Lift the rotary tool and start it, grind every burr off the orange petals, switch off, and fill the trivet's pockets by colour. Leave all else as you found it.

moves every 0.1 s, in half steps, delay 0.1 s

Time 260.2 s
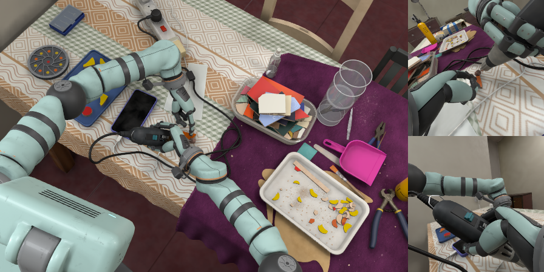C564 R490767374414547520505469595025t511516604i517557607m502550605e560736282 L505786395474592472413490548000t528434579i524408602m505467553e441730378

R500496497500498500500
R500496497500496500500
R502496499 Li494514504
R502496499500498497500
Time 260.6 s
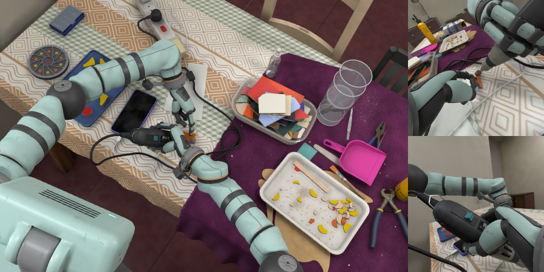C564 R490767374413546519504469595025t511516604i517557607m502550605e560736282 L505786395474592472413490548000t528434579i524408602m505467553e441730378

R503496497500498497500 Li494514503
R502496499500498500500
hold
hold
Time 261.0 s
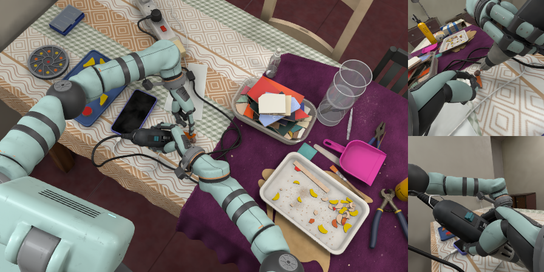C564 R490767374413547518503469595025t511516604i517557607m502550605e560735282 L505786395474592472413490548000t528434579i524408602m505467553e441730378

Li494513503
hold
hold
hold
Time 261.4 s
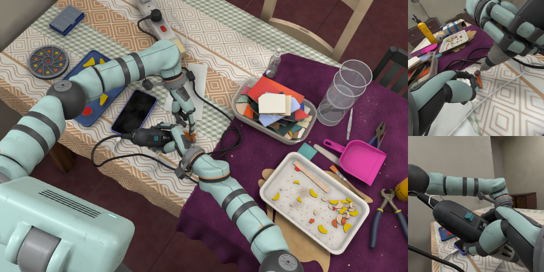C564 R490767374413547517502469595025t511516604i517557607m502550605e560735282 L505786395474592472413490548000t528434579i524408602m505467553e441730378

R502498499
hold
hold
hold
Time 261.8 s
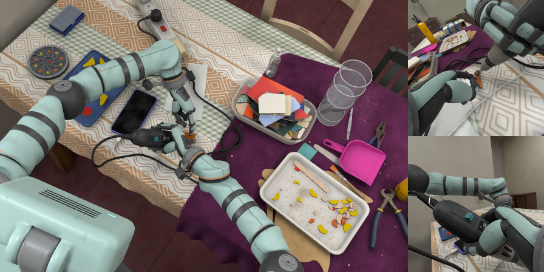C564 R490767374413547517502469595025t511516604i517557607m502550605e560736282 L505786395474592472413490548000t528434579i524408602m505467553e441730378

R498496501
Li493513503
hold
R502496499500498500500
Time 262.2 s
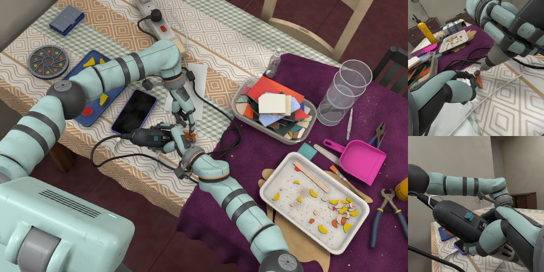C564 R490767374413547517502469595025t511516604i517557607m502550605e560736283 L505786395474592472413490548000t528434579i524408602m505467553e441730378

R503496497 Li494512503
R503496497500498500500
R502498499499496498500
R502498499
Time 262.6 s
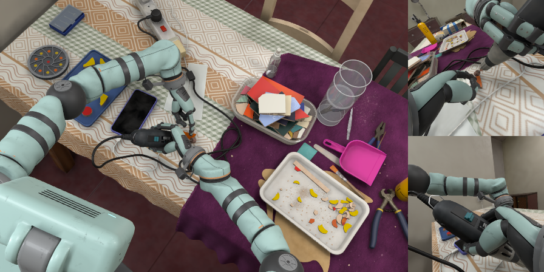C564 R490767373413547516501469595025t511516604i517557607m502550605e560735283 L505786395474592472413490548000t528434579i524408602m505467553e441730378

R502496499500498500500
R503496497500498500500 Li493512504
R502496496500496500500
hold
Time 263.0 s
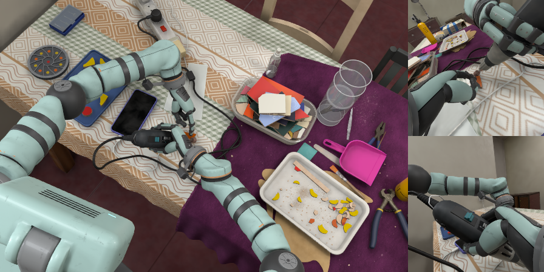C564 R491768373413547514499469595025t511516604i517557607m502550605e560734283 L505786395474592472413490548000t528434579i524408602m505467553e441730378

R502496499500498500500
R502496499500498500500
R503496497500496500500
hold
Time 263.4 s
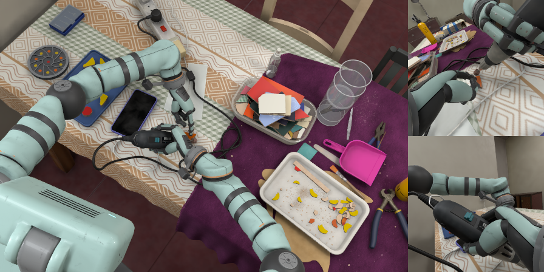C564 R491767372413547513497469595025t511516604i517557607m502550605e560734283 L505786395474592472413490548000t528434579i524408602m505467553e441730378

Li494512503
R502498499500498500500
hold
R502496499499498498500 Li493511502
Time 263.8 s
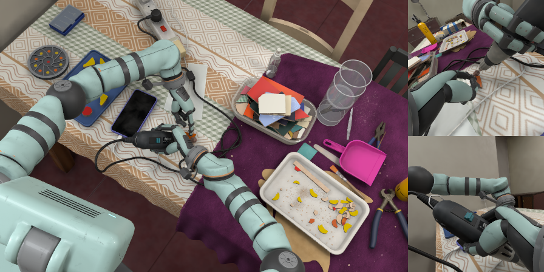C564 R491768372412547511496469595025t511516604i517557607m502550605e560734283 L505786395474592472413490548000t528434579i524408602m505467553e441730378

hold
R502496499500498500500
hold
R502496499500498500500 Li494513503
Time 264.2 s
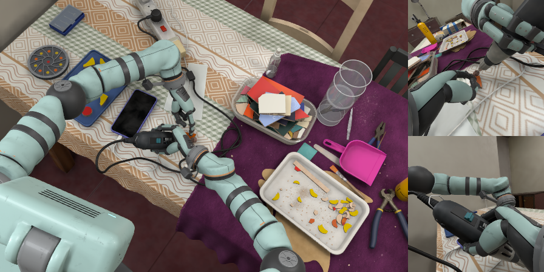C564 R491768372412547510495469595025t511516604i517557607m502550605e560733284 L505786395474592472413490548000t528434579i524408601m505467553e441730378

hold
R502498499 Li494512504
R502498499500498500500
hold
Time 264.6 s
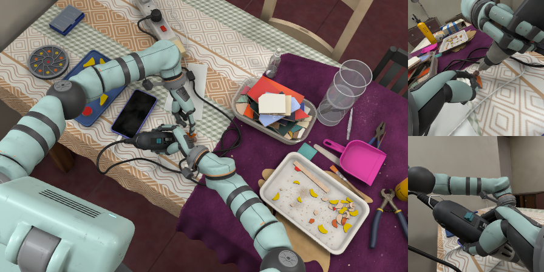C564 R491768372412547509494469595025t511516604i517557607m502550605e560733284 L505786395474592472413490548000t528434579i524408601m505467553e441730378

hold
hold
hold
hold
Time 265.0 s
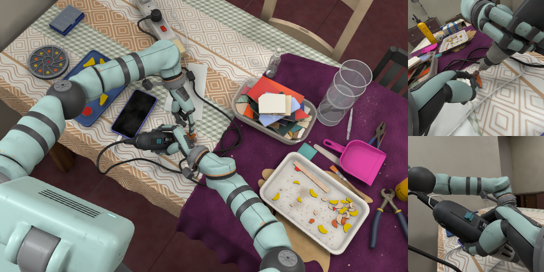C564 R491768372412547509493469595025t511516604i517557607m502550605e560733284 L505786395474592472413490548000t528434579i524408602m505467553e441730378

hold
R501496502 Li493513503
hold
hold
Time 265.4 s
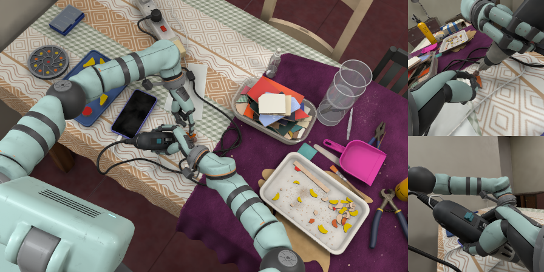C564 R491768372412547509493469595025t511516604i517557607m502550605e560733284 L505786395474592472413490548000t528434579i524408602m505467553e441730378

hold
hold
hold
hold
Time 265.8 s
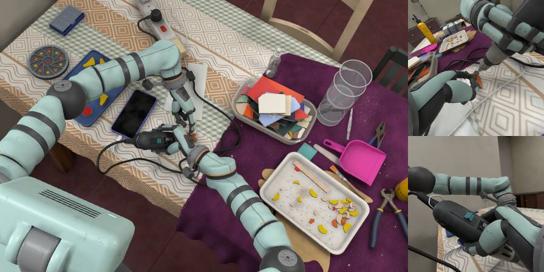C564 R491768372412547509493469595025t511516604i517557607m502550605e560733284 L505786395474592472413490548000t528434579i524408602m505467553e441730378

hold
Li494512503
hold
hold
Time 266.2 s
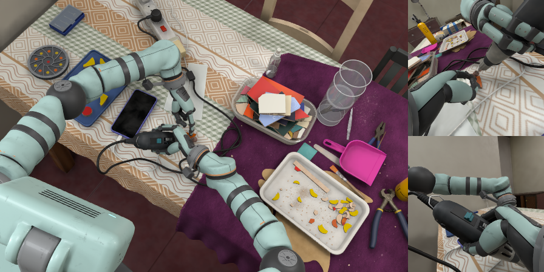C564 R491768372412547509493469595025t511516604i517557607m502550605e560733284 L505786395474592472413490548000t528434579i524408602m505467553e441730378

R501496502
hold
hold
Li493512504
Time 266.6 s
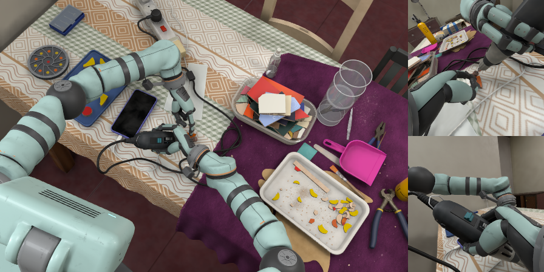C564 R492768372412547509493469595025t511516604i517557607m502550605e560733284 L505786395474592472413490548000t528434579i524408602m505467553e441730378

hold
hold
Li494511503
Li494510503
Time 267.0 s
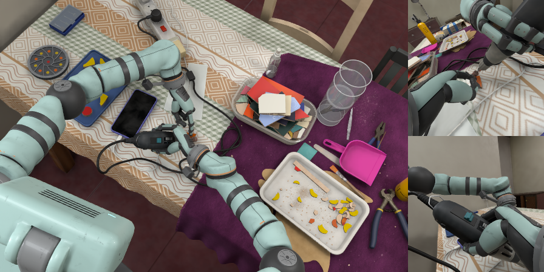C564 R491768372412547509493469595025t511516604i517557607m502550605e560733284 L505786395474592472413490548000t528434579i524408602m505467553e441730378

hold
hold
hold
hold
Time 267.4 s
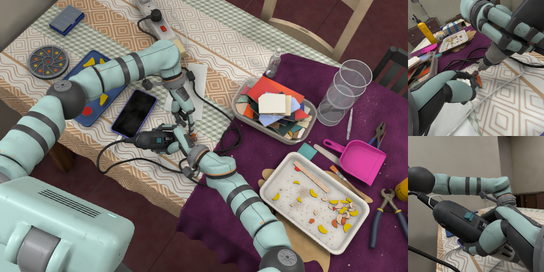C564 R491768372412547509493469595025t511516604i517557607m502550605e560733284 L505786395474592472413490548000t528434579i524407602m505467553e441730378

hold
Li493510502
R503496500500498500500
hold
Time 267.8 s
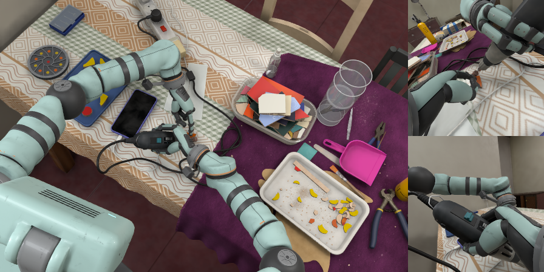C564 R492768372412547509493469595025t511516604i517557607m502550605e560733284 L505786395474592472413490548000t528434579i524407602m505467553e441730378

R502498499 Li494511503
hold
R502496499500498500500
Li493512503
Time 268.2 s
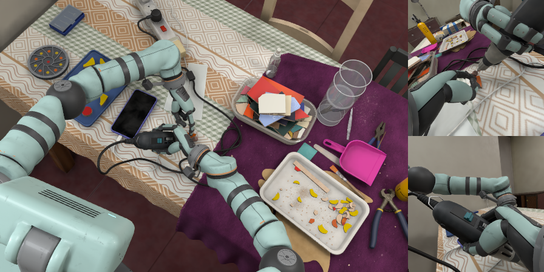C564 R492768372412547508492469595025t511516604i517557607m502550605e560733284 L505786395474592472413490548000t528434579i524407602m505467553e441730378

R502496499
hold
hold
hold
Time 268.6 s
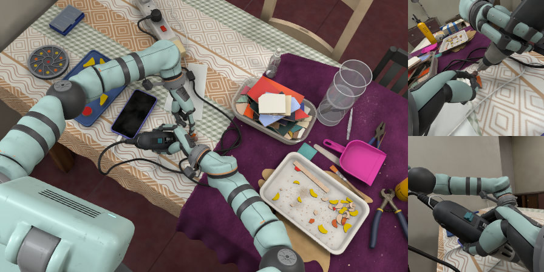C564 R492768372412547507492469595025t511516604i517557607m502550605e560732284 L505786395474592472413490548000t528434579i524408602m505467553e441730378

hold
R498496501
Li494512504
R498496501499502498500
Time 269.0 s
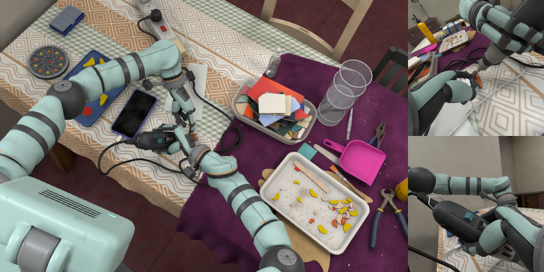C564 R492768372412546507492469595025t511516604i517557607m502550605e560732284 L505786395474592472413490548000t528434579i524408602m505467553e441730378

R498496501
R498496501500502500500
R498496501
R498496501
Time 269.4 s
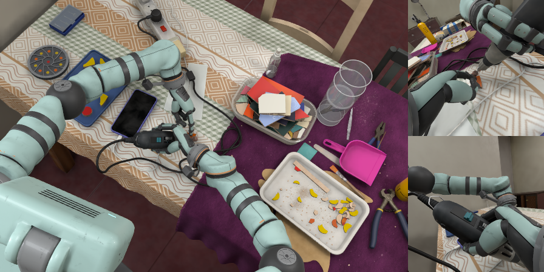C564 R491768373412547509493470595025t511516604i517557607m502550605e560732285 L505786395474592472413490548000t528434579i524408602m505467553e441730378

hold
hold
hold
Li493512503
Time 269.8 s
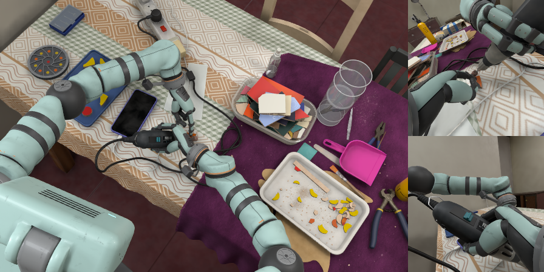C564 R491768373412547509493470595025t511516604i517557607m502549605e560732285 L505786395474592472413490548000t528434579i524408602m505467553e441730378

hold
R500498500
hold
hold
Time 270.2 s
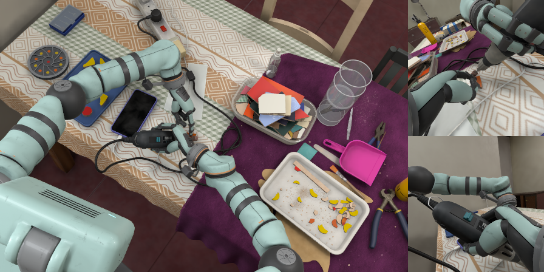C564 R491768373412547509493469595025t511516604i517557607m502549605e560733285 L505786395474592472413490548000t528434579i524408602m505467553e441730378

hold
hold
Li494511502
R503496500
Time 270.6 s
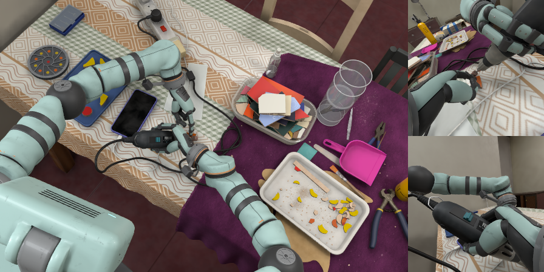C564 R491768373412547509493469595025t511516604i517557607m502549605e559733285 L505786395474592472413490548000t528434579i524408602m505467553e441730378

hold
R502496499502498499500 Li494512503
Li494511503
hold
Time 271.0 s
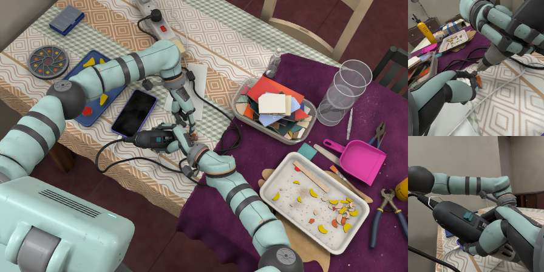C564 R491768373412547508493469595025t511516604i517557607m502549605e560733285 L505786395474592472413490548000t528434579i524408601m505467553e441730378

hold
R502496499500498500500
Li493511504
R502498499500498500500
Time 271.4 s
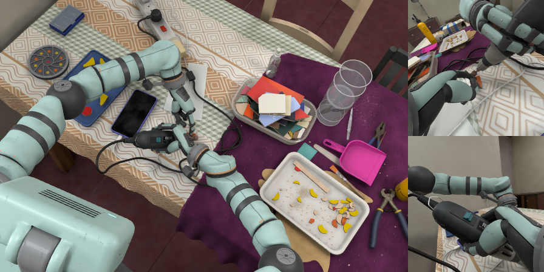C564 R491768373412547508492469595025t511516604i517557607m502549605e559732285 L505786395474592472413490548000t528434579i524408601m505467553e441730378

R502498499 Li493512504
R503496497499498498500
hold
R502496499500498500500
